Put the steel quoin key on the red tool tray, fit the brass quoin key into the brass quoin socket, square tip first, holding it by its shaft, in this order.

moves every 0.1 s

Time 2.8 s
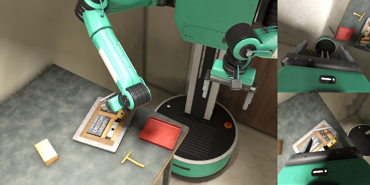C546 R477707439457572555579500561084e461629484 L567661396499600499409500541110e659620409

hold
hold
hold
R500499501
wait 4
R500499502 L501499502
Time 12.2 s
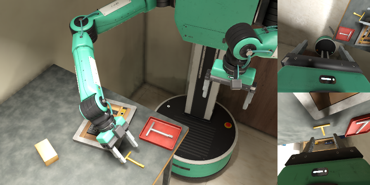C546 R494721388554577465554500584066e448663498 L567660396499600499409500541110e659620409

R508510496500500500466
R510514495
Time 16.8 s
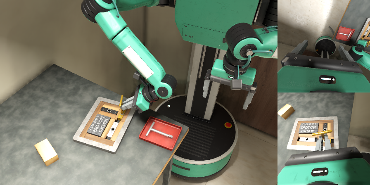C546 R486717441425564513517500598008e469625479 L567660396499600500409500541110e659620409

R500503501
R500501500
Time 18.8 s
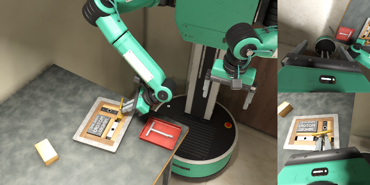C546 R486721441424564514517500598008e469628478 L567660396499600500409500541110e659620409

hold
hold
R500499501500500500522
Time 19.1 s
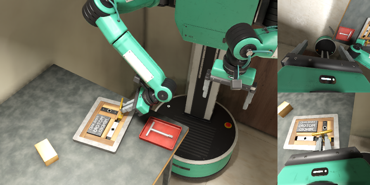C546 R486721441424564514517500598008e469628478 L567660396499600500409500541110e659620409

hold
hold
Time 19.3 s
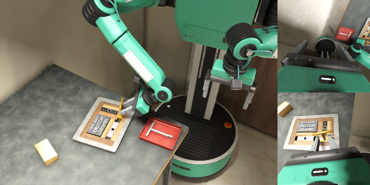C546 R486721441424564514517499598030e469628478 L567660396499600500409500541110e659620409

hold
R503498501499500500507
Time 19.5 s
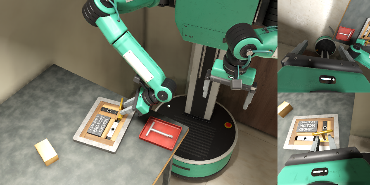C546 R486721441424564514517500598037e469628478 L567660396499600500409500541110e659620409

R512490499
R523480497500500500513
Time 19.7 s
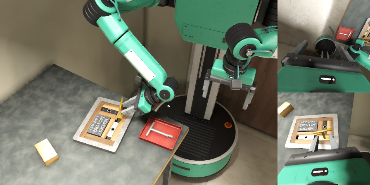C546 R488720441424564513517500598037e470627477 L567660396500600500409500541110e659620409

R531469496
R532462496500500500513
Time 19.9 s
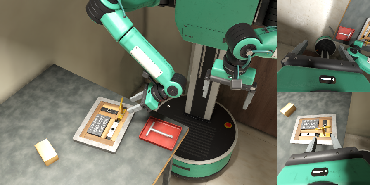C546 R496712439424564513517500598060e474624476 L567660396499600500409500541110e659620409

R528458497
R521458497500500500507e516472501
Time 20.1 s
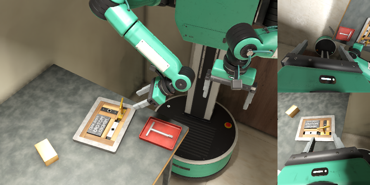C546 R501703438424564513517500599070e477620475 L567660396499600500409500541110e659620409

R514465498e516472502
R510475499e514476502
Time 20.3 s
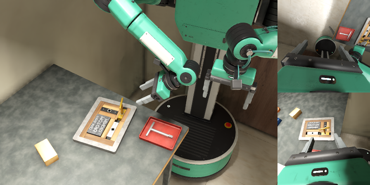C546 R504696438424564513517500599070e480613476 L567660396499600500409500541110e659620409

R505487501e509487501
R501495501
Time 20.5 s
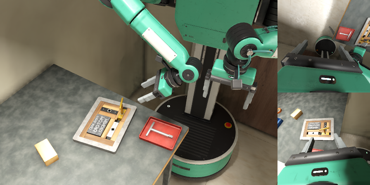C546 R505694438424564513517500599070e482609476 L567660396499600500409500541110e659620409

hold
hold
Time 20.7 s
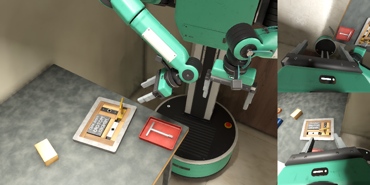C546 R505694437424564513517500599070e482609476 L567660396499600500409500541110e659620409

hold
hold
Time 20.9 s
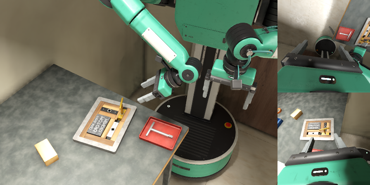C546 R505694438424564513517500599070e482609476 L567660396499600500409500541110e659620409

hold
hold
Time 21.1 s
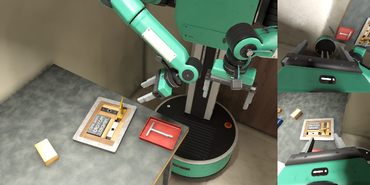C546 R505694438424564513517500599070e482609476 L567660396499600500409500541110e659620409

hold
hold
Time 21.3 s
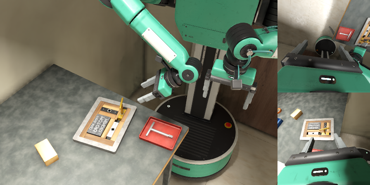C546 R505694438424564513517500599070e482609476 L567660396499600500409500541110e659620409

done
